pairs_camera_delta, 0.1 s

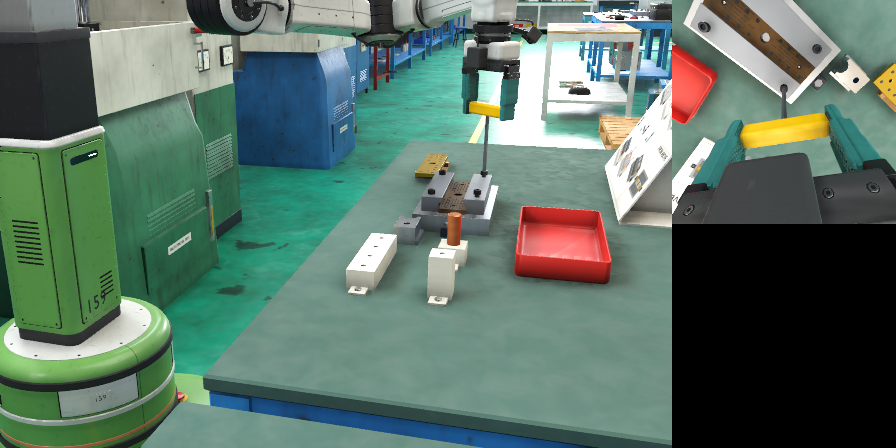R 278 -208 1325, 1 95 31, -56 -25 79, 83. Base. Camera 398, -1 -95 -31

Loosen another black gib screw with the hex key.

position x=+0 y=+1 z=+0 rotation rx=-0.2 ry=-26.1 rz=-8.5 grip=-9 | base forward=+0 left=+0 turn_left=+0.0
